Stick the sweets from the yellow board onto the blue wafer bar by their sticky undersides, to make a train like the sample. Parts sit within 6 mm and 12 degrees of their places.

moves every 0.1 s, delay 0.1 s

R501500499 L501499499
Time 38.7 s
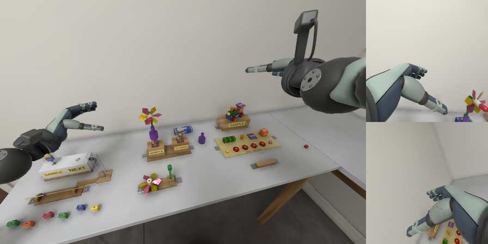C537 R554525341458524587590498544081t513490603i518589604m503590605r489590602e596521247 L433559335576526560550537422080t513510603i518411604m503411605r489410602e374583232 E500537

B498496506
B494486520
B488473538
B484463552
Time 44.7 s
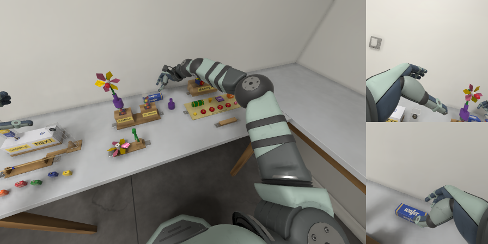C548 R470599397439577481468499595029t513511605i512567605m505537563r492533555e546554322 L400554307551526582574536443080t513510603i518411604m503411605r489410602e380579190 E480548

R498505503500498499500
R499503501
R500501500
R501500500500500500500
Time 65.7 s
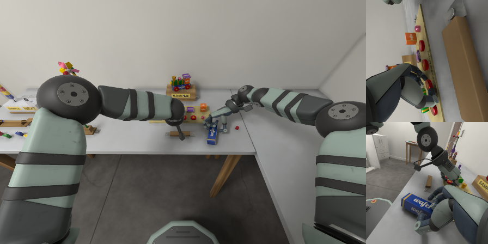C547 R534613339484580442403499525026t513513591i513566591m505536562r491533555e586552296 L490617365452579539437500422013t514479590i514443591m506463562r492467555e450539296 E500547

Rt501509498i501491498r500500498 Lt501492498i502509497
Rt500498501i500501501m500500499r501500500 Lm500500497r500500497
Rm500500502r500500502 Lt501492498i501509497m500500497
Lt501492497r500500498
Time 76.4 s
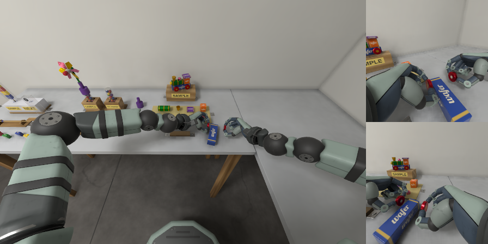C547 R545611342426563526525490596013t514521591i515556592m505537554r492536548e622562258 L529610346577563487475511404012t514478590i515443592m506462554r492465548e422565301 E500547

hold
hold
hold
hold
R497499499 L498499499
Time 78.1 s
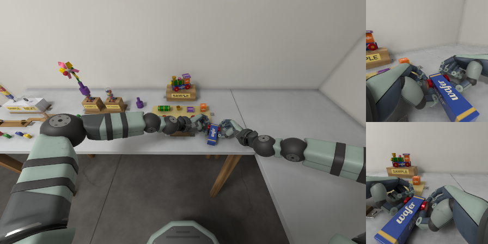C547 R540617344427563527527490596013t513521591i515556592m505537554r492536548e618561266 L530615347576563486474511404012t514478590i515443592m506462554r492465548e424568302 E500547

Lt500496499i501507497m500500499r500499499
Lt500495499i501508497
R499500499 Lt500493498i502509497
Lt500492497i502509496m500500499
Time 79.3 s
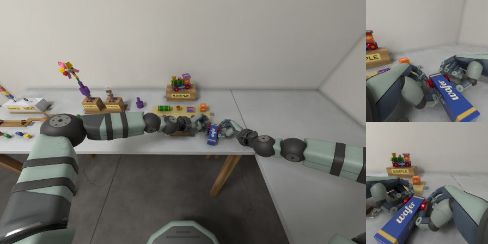C547 R540617344427563527527490596013t513521591i515556592m505537553r492536548e618561267 L530616347576563486474510404013t515479591i515444591m506462553r492464547e424568302 E500547

Ri500501500 Lt499502500i500499500
Rt500498500i500501500 Li500499500
Rt499496500i500503500 Lt499504500i500497500
Rt499492500i499508500m500499502r500499502 Lt499506500i499493500m500501503r500501502
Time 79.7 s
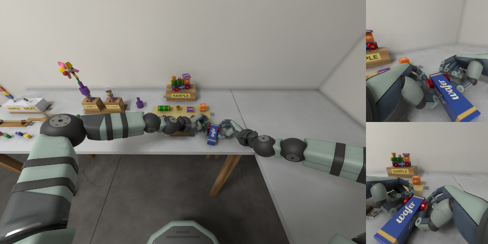C547 R540617344427563527527490596016t513519591i515558592m505537554r492536548e618561266 L530616347576563486474510404015t514481591i515442591m506462553r492464547e424568302 E500547

Rt500495500i499507500m500499505r500499504 Lm500501506r500502505
Rt500498500i499504500m500500505r500499505 Lt500502500m500501506r500502505
R500498499m500500505r500499505 Lm500500505r500501505
R505496498i500499500 L494496501m500500504
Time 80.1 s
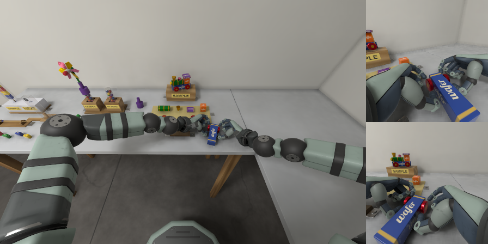C547 R540617344427563527527490596025t513514591i514565592m505537559r492534552e618561266 L530616347576563486474510404023t514486591i514435591m506464559r492466552e424568302 E500547

R510491496m500500502 L489491502r500500502
R511482495r500500501 L487483502i500501500e488495495
R510475496501500499500m500500501 L487477502r500500501
R503476499502497494500 L486477503503502504500
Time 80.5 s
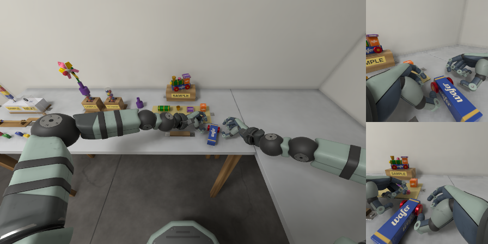C547 R544612343427563527527489596024t513514591i514564592m505537562r492534555e621561261 L526611348576563486474511404023t514486591i514436591m506464562r492466555e421566301 E500547

R496480503503494490500 L484479505506504508500
R490487507505492486500 L482486506508505512500
R486493508506490484500 L480492507509506513500
R486495508506490484500 L481495506510506514500
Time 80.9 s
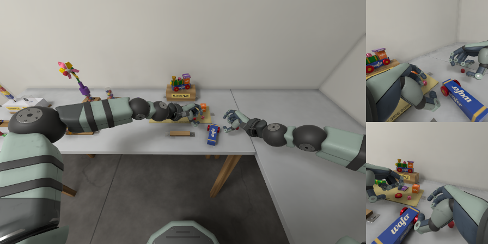C547 R542605345435572525515481597024t513514591i514564592m505536562r492534555e619555261 L519604351567574488467515407023t514486591i514436591m506464562r492466555e419558298 E500547

R487496507506490485500 L483497505511506514500
R488497506506490484500 L485497503511507515500
R488498506506490484500e485488516 L485498503510507515500
R487498507506490484500 L484498504510506515500
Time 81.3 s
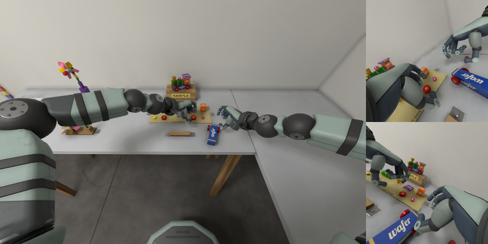C547 R538604348450584523495471596024t513514591i514564592m505536562r492534555e613548268 L512603353549587495454521414023t514486591i514436591m506464562r492466555e419551296 E500547

R487500507505490484500 L483499505510506514500
R487500506505490484500 L483500505511506514500
R486499506506490484500 L483500504511506514500
R487499507506490484500 L483500504511507515500
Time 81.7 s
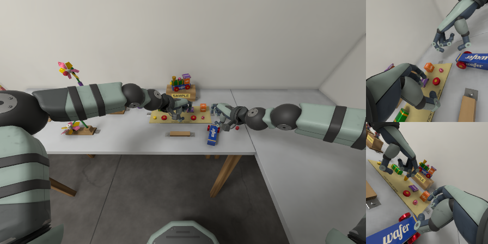C547 R533605351467591524473467591024t513514591i514564592m505536562r492534555e606542274 L504604356529596506442522422023t514486591i514436591m506464562r492466555e420545293 E500547

R487500506506490484500 L483501504510507515500
R487500506506490485500 L483501504510506514500
R487500506506490485500 L483501504510506514500e502495497
R487501506506490484500 L483501504510506514500
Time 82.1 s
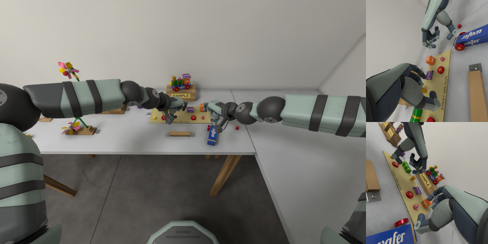C547 R528605355485595528453468582024t513514591i514564592m505536562r492534555e597537279 L496604359509598519430520431023t514486591i514436591m506464562r492466555e422540291 E500547

R487501506506490484500 L483502504510506514500
R487501506506490484500 L485502503511506514500
R488501506506491484500 L486503503511507514500
R489502505506491484500 L484503504510507515500
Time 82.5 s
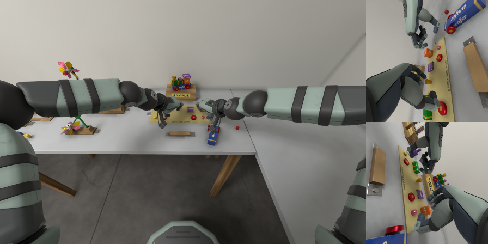C547 R523606358503593536434475571024t513514591i514564592m505536562r492534555e587532283 L489605361491594533421514440023t514486591i514436591m506464562r492466555e422537290 E500547

R489502505506490484500 L482504504510506515500
R488503506505490485500 L483505504510505513500
R486504507505490485500 L485506503509505512500
R486505506506491485500 L488505502506504509500
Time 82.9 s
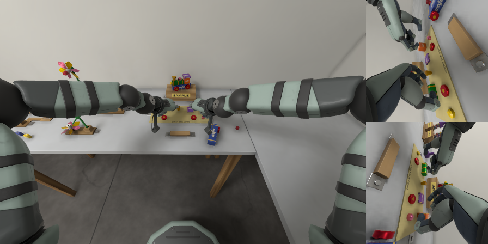C547 R519607361518588545420486559024t513514591i514564592m505536562r492534555e577529286 L481607364476584548414505449023t514486591i514436591m506464562r492466555e423534288 E500547

R488505505505491486500e479502509 L492504501504503506500
R492504504504493490500e486503507 L496502501503502504500
R495504502503495493500 L498501500502501503500
R498502501502498496500
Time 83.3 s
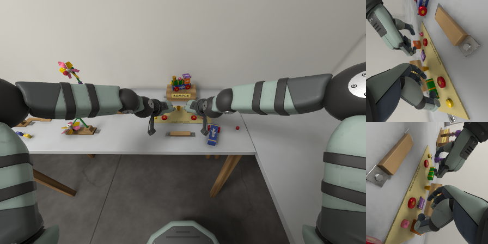C547 R515609364527580553412498548024t513514591i514564592m505536562r492534555e568529289 L478609365471579554412500453023t514486591i514436591m506464562r492466555e423534288 E500547

R499500500501499498500
L500499499
hold
R500500499500500500500
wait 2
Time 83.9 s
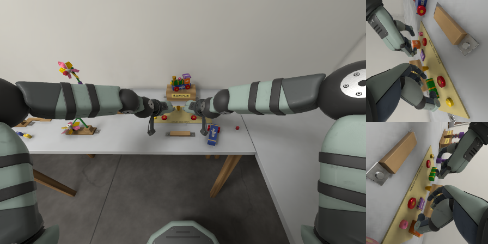C547 R514609364529579554412500547024t513514591i514564592m505536562r492534555e566529289 L478609365471579554412500453023t514486591i514436591m506464562r492466555e423534288 E500547

hold
hold
hold
R501499499 L501499499
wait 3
R500508499 L500508499
R501516499 L500515499
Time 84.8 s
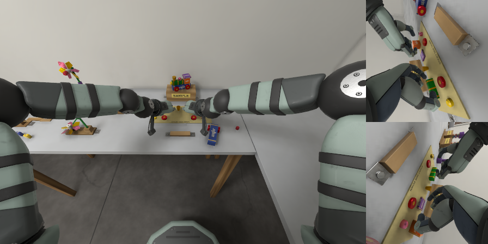C547 R514610365529579555412500547024t513514591i514564592m505536562r492534555e566529289 L478609365471579554412500453023t514486591i514436591m506464562r492466555e424534288 E500547

R501517499 L500517499
R500512499 L500512499
R500508498 L500508498
R500506498 L500506498
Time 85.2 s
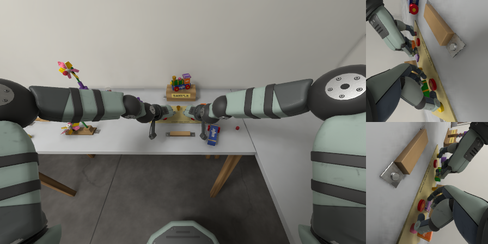C547 R515616364529579554412500547024t513514591i514564592m505536562r492534555e565532291 L478615365471579554412500453023t514486591i514436591m506464562r492466555e424537290 E500547

R500505499 L500505499e498508504
R500504500 L500504499e498507504
hold
Rt501500500 L500502499
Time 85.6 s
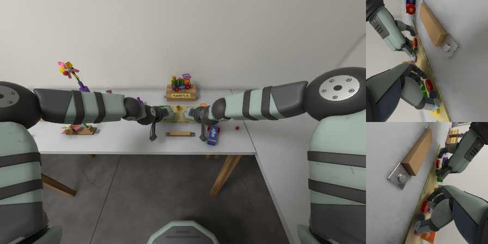C547 R515618364529579555412500547024t513514591i514564592m505536562r492534555e565534293 L478617365471579554412500453023t513485591i514436591m506464562r492466555e423539291 E500547

R501501499t501501499
Li500499501
Rt501502500i500498500 Lt500499500i500501500
Rt501504500i501495500 Lt501496500i501505500
hold
Ri501495500 Lt501496500
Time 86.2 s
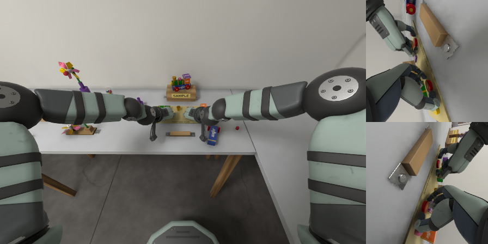C547 R515618365529579555412500547020t513517590i514562592m505536562r492534555e565534293 L478617365471579554412500453020t513484590i514438591m506464562r492466555e423539292 E500547

Rt500502500i500495500 Li500504500
Rt500502500i500495500 Lt500497500i500504500
Rt500503500i500500499 Li501504500
Rt501503500i500501499 Lt501497500i501504501
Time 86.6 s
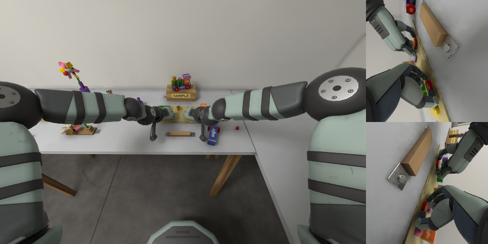C547 R514618365528579555412499547015t514520590i514558592m505536562r492534555e565534293 L479617365471579554412500453015t513480590i514442591m506464562r492466555e424539292 E500547

Rt501503500i500501500 Lt500502500i500504501
Rt501503500 Li500504501
Rt501503500 Li501505500
Li501505500
Rt500501499i500497499 Lt500498500i500502499
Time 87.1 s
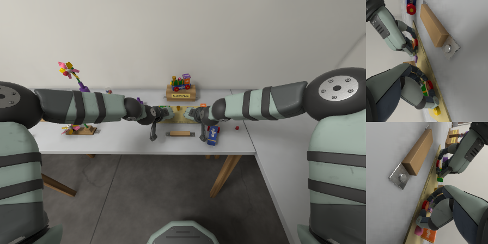C547 R515618364529579555412500547013t514523590i514560591m505536562r492534555e565534293 L479617365471579555412500453015t514482590i514445592m506464562r492466555e423539292 E500547

R500501500t501504499i501493498m500500498r500500498 Lt501494499i501505498m500500499r500500498
Rt501507498i502491497m500500497 Lt501491498i502508496m500500497
Rr500500498 Li502509496r500500497
Rt501508497i501492497m500500497r500500498 L499502499t501491497i502510496m500500497
R500500499r500500498 L499501499m500500497r500500498
